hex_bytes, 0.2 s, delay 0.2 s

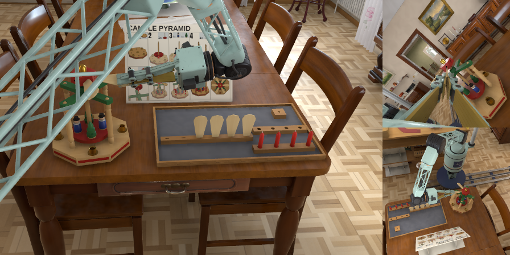R -176 541 1021, -98 15 -15, 4 82 57, 1. Base. Camera 1544, 2 57 82, 100 -4 0

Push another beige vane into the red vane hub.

80D7FB843800800800FFF800800800
